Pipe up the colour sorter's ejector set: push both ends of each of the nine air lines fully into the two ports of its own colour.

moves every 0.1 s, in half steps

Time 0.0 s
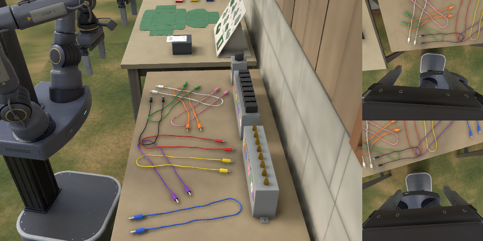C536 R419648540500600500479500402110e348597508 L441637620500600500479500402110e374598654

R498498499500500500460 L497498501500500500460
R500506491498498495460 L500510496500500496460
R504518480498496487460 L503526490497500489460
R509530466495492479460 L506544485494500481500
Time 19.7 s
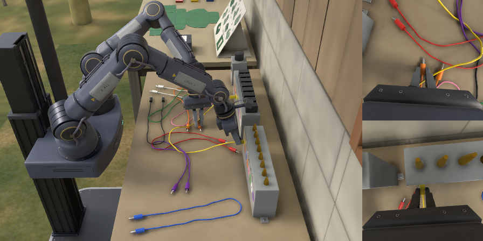C536 R544718514535594499497500400013e458621508 L509734562506594466402500483012e466638635

hold
hold
R529492498500500488500
R512494500501500494500
R494498499500500500500
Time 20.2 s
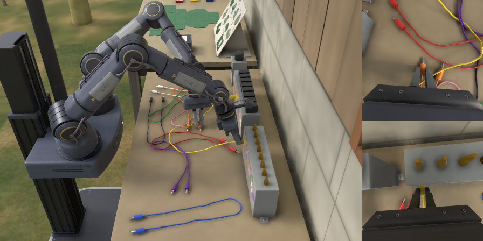C536 R544718514535594499497500400012e458620508 L509734562506594466402500483012e466638635

R491498500
hold
hold
R493498501 L497478501
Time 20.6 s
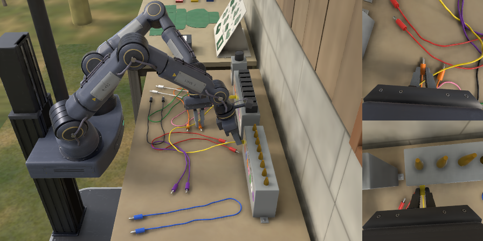C536 R544718514536593499497500400012e458620508 L509734562506594466402500483012e466638635

L500454504500496500500
L511430522500474500500
L522422539500450500500
L527428554500438500500
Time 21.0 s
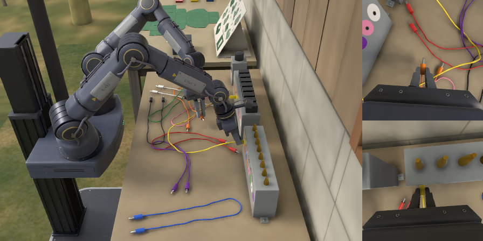C536 R544718514536593499497500400012e457620508 L512722566512594468406500465012e459629636

R491498500501500503500 L532438561500434500500
L536446563501434498500
L536452563501434498500
L536468568501436498500
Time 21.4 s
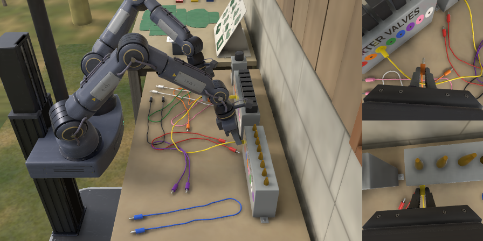C536 R544718514536593499497500400012e457620508 L519710580526594477434500425012e449618635

L538482571500436500500e489486491
L543492579500434500500e498496492
L546502578501434498500
L549524564501442498500
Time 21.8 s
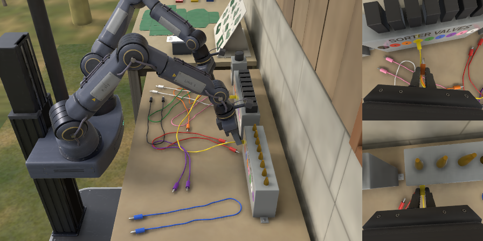C536 R544718514536593499497500400012e457620507 L527708594533594489470500405012e447615632

L549546543501454498500
L537548525501472498500
L523536508
hold
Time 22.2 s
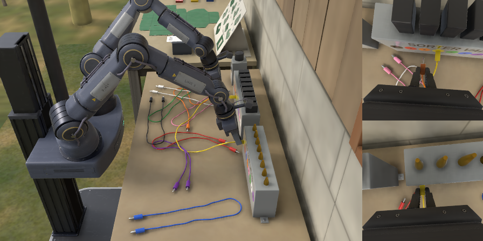C536 R544718514536593499497500400012e457620507 L537718602535594499498500400012e455620628

L501504498
hold
hold
R496498500499500502515 L510498499
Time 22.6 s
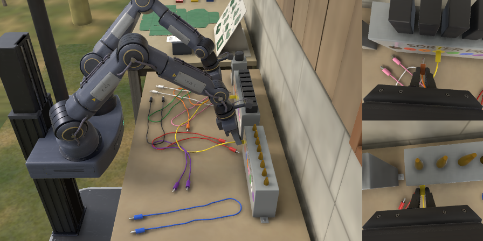C536 R544718514536593499497500400012e457620507 L537718602535594499497500400012e456621628

R500498500 L523498496
L524500497
L519500499
R498500499 L517498498
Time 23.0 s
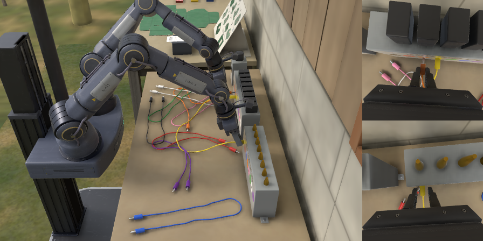C536 R544718514535594499497500400027e458620508 L542719602535594499497500400012e459623628

R498496499 L519498499
R496482500 L522496498499500497500
R489464503500502500500 L530496499499500493500
R473448512500512500500 L536494497500500488500
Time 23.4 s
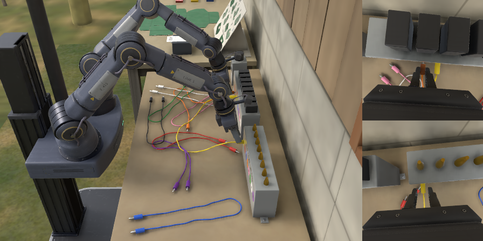C536 R542713515535594499496500400027e456618508 L545719601535594500498500400012e461626627

R459444525500524500500 L542490498499500486500
R451462544500538500500 L541490500499500486500
R447490555500550500500
R444504560500558500500
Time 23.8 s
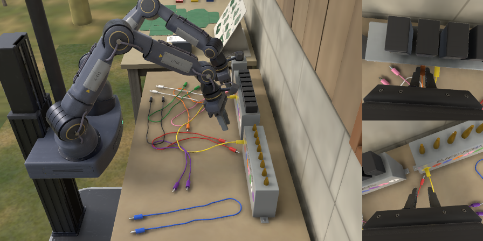C536 R533707523534593490471500404027e446612519 L547719601536593499497500400012e462627627

R446508557498560499500 L526492498
R449510554498560499500 L510494499498500495500
R454510550500556500500e468522587 L491496500500500500500
R472506530501536498500e480516553 L489498499
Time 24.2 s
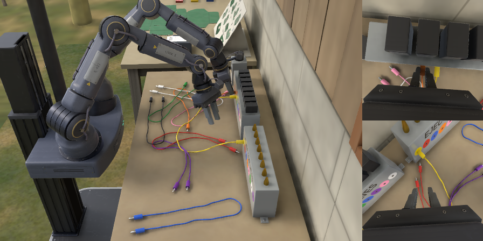C536 R522709536527593475432500427027e439615539 L547719601536593499497500400012e461626627

R485500510 L489498499500500500500
hold
hold
hold
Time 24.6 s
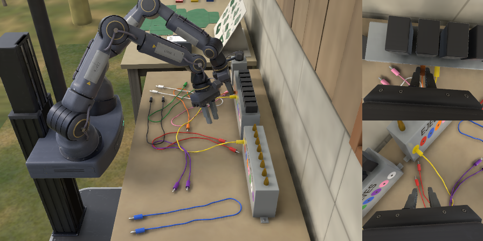C536 R521709536526593475430501429027e438615541 L547719601537593499497500400012e461626627

hold
R496498500
hold
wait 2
L494498499501500503515
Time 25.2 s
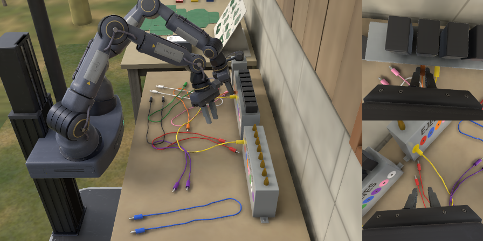C536 R521709536527593475430501428027e437615541 L547719601537593499497500400012e461626627

L498498499
L501498498
hold
hold
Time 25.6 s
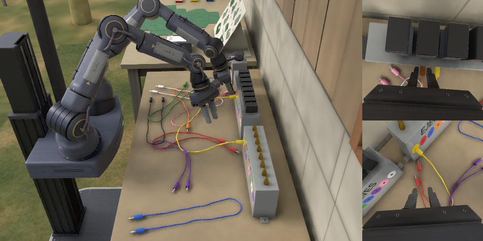C536 R521709536527593475430501428027e437615541 L547719602536593499497500400027e461626627

L496496498
L493480501
L485462503500498500500
L465444517500486500500
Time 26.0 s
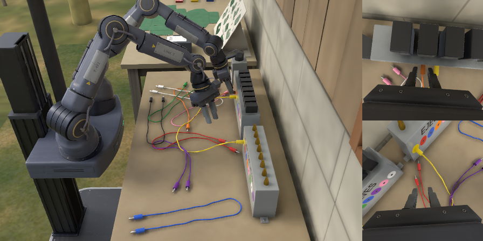C536 R521709536526593475430501428027e437615541 L547716602536593499497500400027e459624627

L442442534500474500500
L425462557500458500500e440448510
R496498500 L417492571501444503500e446458507
R486502513500508500500 L416508577501436503500
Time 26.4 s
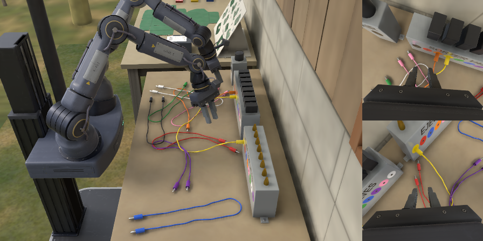C536 R521709536527593475430501428027e437615541 L534707611535593507520500402027e447614629

R472506526500516500500 L415510576499436502500
R460510540500532500500 L417512573500436500500
R451512548498546499500 L418516574500434500495
R451512551498552499500 L419518572501436503500
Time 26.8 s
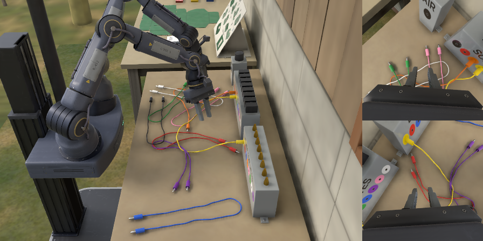C536 R513711544520593469416500446027e433619550 L515711629526594523567499426027e438607628

R454512546500552500495 L418522574501436503500
R456516542500552500500 L420534570500440500500
R456522542500554500500 L426548564500446500500
R457532545500554500500 L444546547500466500500
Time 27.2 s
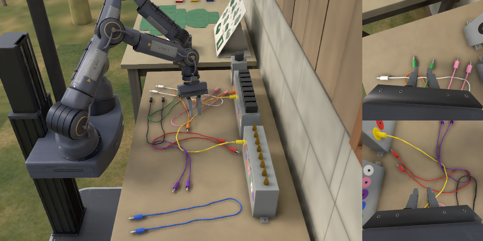C536 R504715554507593463402500481022e431626559 L498718644513594531592500461022e436606628

R459542541499550502500 L467534527
R467538532499534502500 L482518513
R477528521500514500500
R485514510 L499498497500500500500
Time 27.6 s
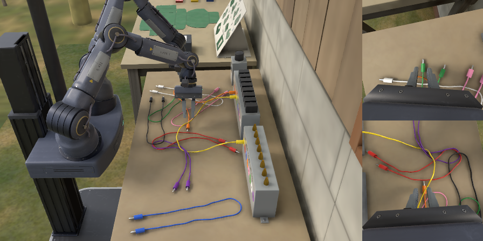C536 R497722561497592462400500507022e431633565 L494723648511594532594500467022e437607629

hold
R498500499 L499498497
hold
hold
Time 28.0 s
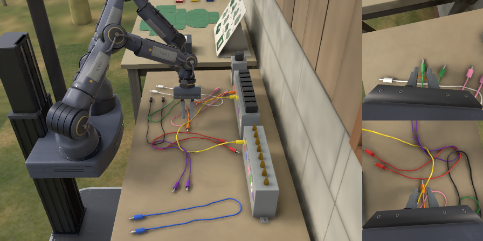C536 R497723562497592462400500506022e431633565 L494723648511594532594500467022e437607629

hold
R499498497
R500498496
hold
R499498497
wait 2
L500518500500494500500
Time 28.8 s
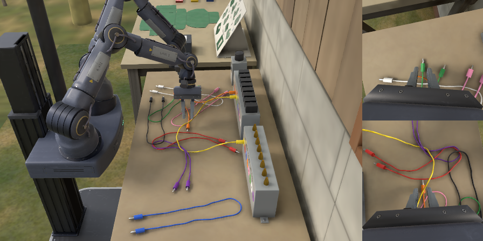C536 R497723562497592462400500506022e431633565 L494723648511594532594500467022e437607629

L501536498497490501500
L501542498
L498538499
L498530499
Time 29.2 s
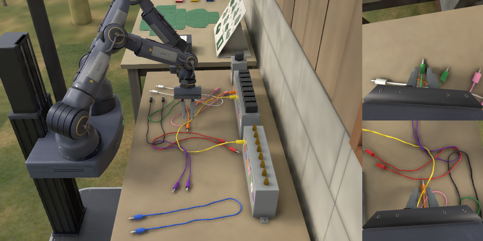C536 R497723562497592462400500506022e431633565 L494732648509595531596500471022e444611628

R498498499 L498518499e516514504
L498508499
L496502498500498500500
hold
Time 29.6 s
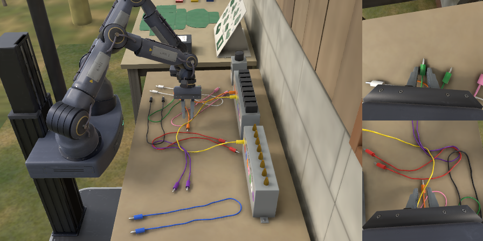C536 R497723562497592462400500506022e431633565 L494735648509595531596500471022e446613628

L499496497500500500478
hold
hold
L498498499
hold
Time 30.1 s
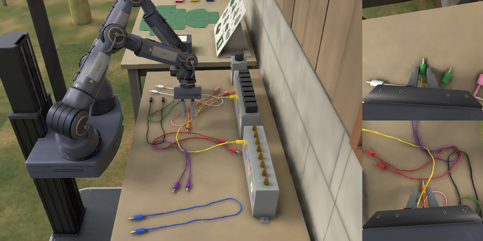C536 R497723562497592462400500506022e431633565 L494734648509595531596500471013e446613628

hold
hold
hold
L498478499
L499458502500504500500
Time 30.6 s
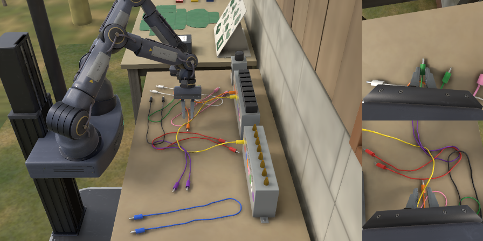C536 R497723562497592462400500506022e431633565 L495733648509595531596500471012e445612629

L499438513500524500500
L499432527501546498500
L498440538501558498500
L500448546500562500500
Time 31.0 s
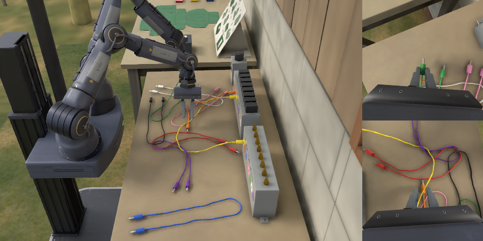C536 R497723562497592462400500506022e431633565 L495720653518594527584500446012e431606634

L503456549502562501500
L503458549503562499500
L500460550501562498500
L500466550501562498500
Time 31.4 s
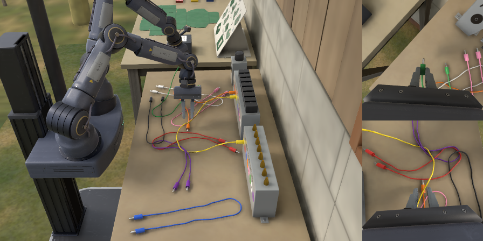C536 R497723562497592462400500506022e431634565 L495712664528594518553500415012e420605640

L500474557501564498500
L500484562500562500500
L501490576500558500500
L501496581501550498500
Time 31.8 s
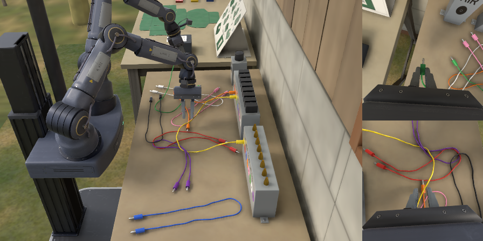C536 R497723562497592462400500506022e431633565 L496708678534594503511499401012e417609648

L498498565501532498500
L497498542
L499498518
hold
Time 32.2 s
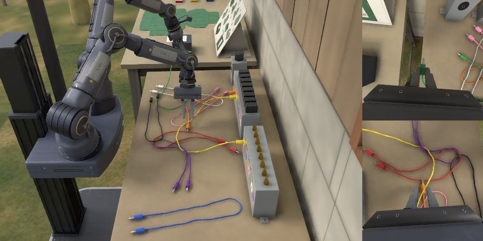C536 R497723562497592462400500506022e431633565 L496708688534594499497499400012e417613654

hold
hold
R477502513504502500497
R461508524507504499500
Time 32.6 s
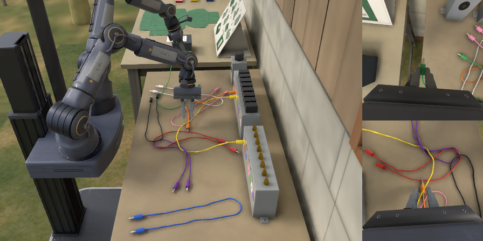C536 R496723563497593463400500507022e430633565 L496708688534594499498500400012e417613654

R467522523507504499500
R484536509
R493534501
R499518497501500498500
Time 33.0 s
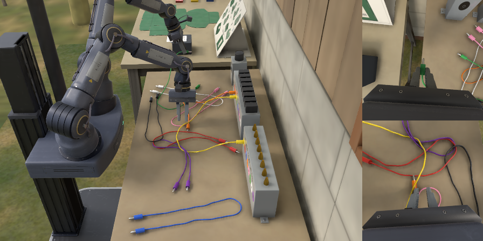C536 R491729566496594466400499509019e429634567 L496708688534594499498500400012e417613654

R509506491
R520500484
R525498480
R525500480
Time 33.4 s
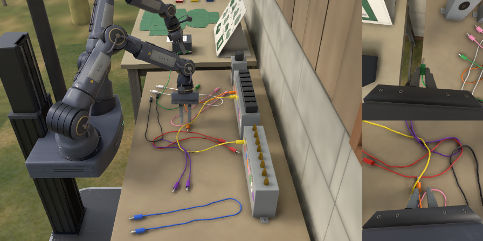C536 R495730563497594466400500509019e431635566 L496708688534594499498500400012e417613654

R514514487
R504526493
R498522499
R498506499
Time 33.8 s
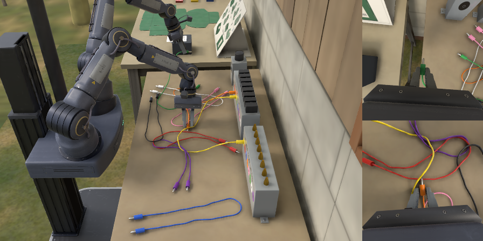C536 R497734562497594466400500509019e434637566 L496708688534594499498500400012e417613654

hold
R497498496500500500481
R498498499
R498498499
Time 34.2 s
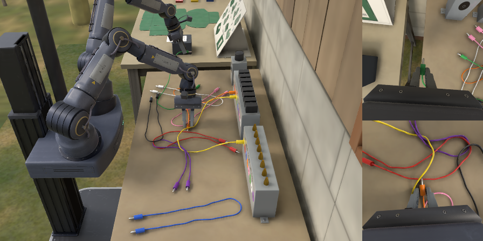C536 R497734562497594466400500509019e434637566 L496708688534594499498500400012e417613654

hold
hold
hold
hold
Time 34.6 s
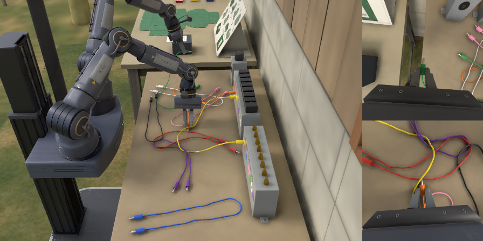C536 R497734562497594466400500509012e434638566 L496708688534594499498500400012e417613654

hold
hold
hold
hold
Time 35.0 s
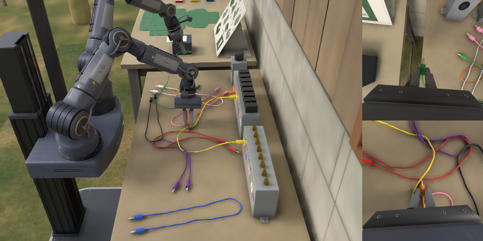C536 R497734562497594466400500509012e434637566 L496708688534594499498500400012e417613654

hold
hold
hold
hold
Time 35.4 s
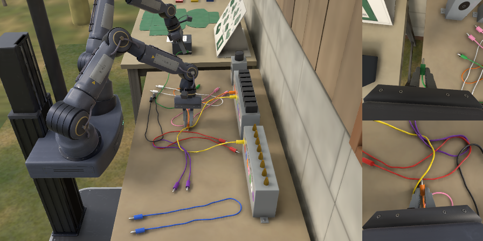C536 R497734562497594466400500509012e434637566 L496708688534594499498500400012e417613654

hold
hold
hold
hold
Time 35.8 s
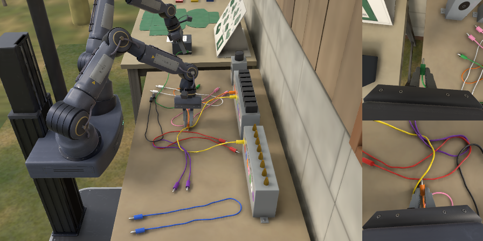C536 R497734562497594466400500509012e434637566 L496708688534594499498500400012e417613654

R500490516
R501476530500498500500
R505446516500486500500
R511422483500474500500e478456481
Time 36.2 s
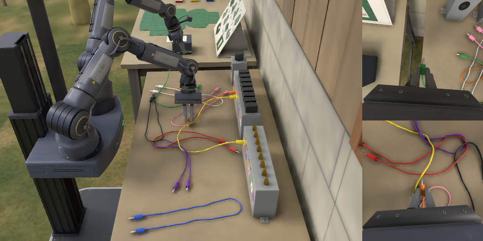C536 R497731566497594465400500507012e433636566 L496708688534594499498500400012e417613654

R518420446500462500500
R522432419500452500500
R524442406500446500500
R528444404500442500500
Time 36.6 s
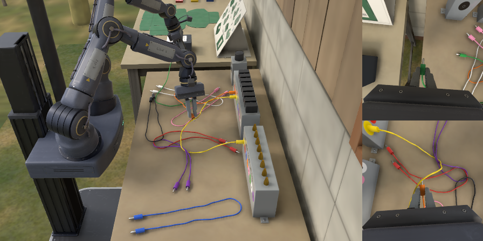C536 R502716554508594467403500477012e429622556 L496708688534594499498500400012e417613654

R532458401498440499500
R536472397498438499500
R537486395498438499500
R538494398500440500500
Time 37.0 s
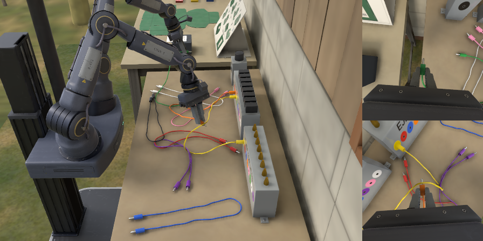C536 R510708531523594474425500434012e431610538 L496708688534594499498500400012e417613654

R539498396500438500500
R541498397498440499500
R541498397498442499500
R539498400501446498500
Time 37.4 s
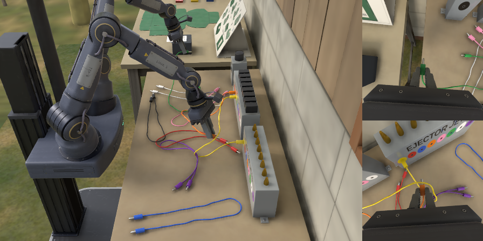C536 R519708509532594486460500408012e438606515 L496708688534594499498500400012e417613654

R539498400501450498500
R542504400500452500500
R545528418500464500500
R546550441500476500500
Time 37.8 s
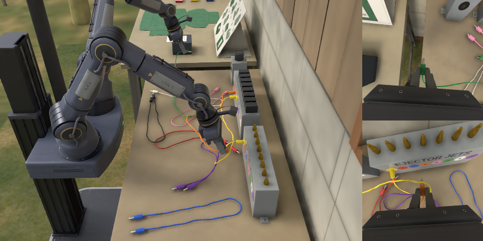C536 R529710490535594498492500400012e445609493 L496708688534594499498500400012e417613654

R535550469
R520534488
R507516499499500497500
hold
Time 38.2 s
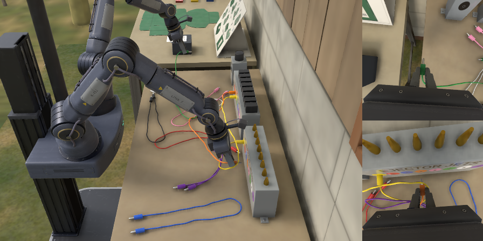C536 R534718486535594499497500400012e451615490 L496708688534594499498500400012e417613654

hold
hold
hold
hold
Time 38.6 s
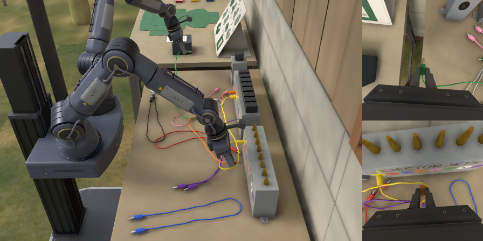C536 R534718486535594499497500400012e451615490 L496708688534594499498500400012e417613654

hold
R513500498
R524500497
R524500497
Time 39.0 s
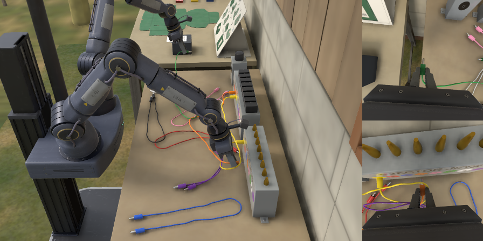C536 R537719486535594499497500400012e453617490 L496708688534594499498500400012e417613654

R518498496
R517498498
R519498499
R523498496499500497500
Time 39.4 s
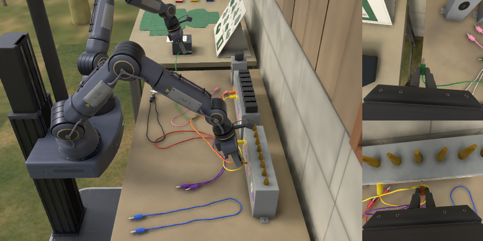C536 R540719486535594499497500400012e456619490 L496708688534594499498500400012e417613654

R531496497499500493500
R536494497500500488500
R543490496500500484500
R541490495
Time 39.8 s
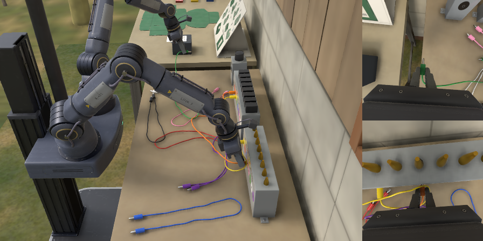C536 R543719486536593499497500400012e457621490 L495708688534594499497500400012e417613654

hold
hold
R527492497
R511494497498500495500
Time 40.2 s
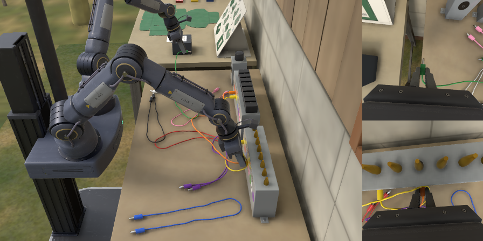C536 R544719486536593499497500400012e457621490 L495708688534594499498500400012e417613654

R494496499500500500500
R491498500500500500500
R491498500
hold
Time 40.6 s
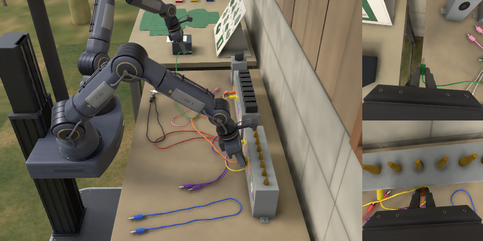C536 R544719486536593499497500400012e457620490 L496708688534594499498500400012e417613654

hold
R498498499501500503515
R501494498
R498480499
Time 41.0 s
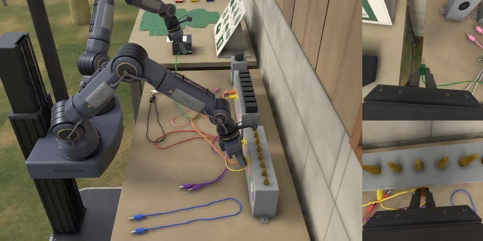C536 R544718486535593499497500400019e457621490 L496708688534594499498500400012e417613654

R491464504500498500500
R480448523500492500500
R471444548500484500500
R469460577500474500500
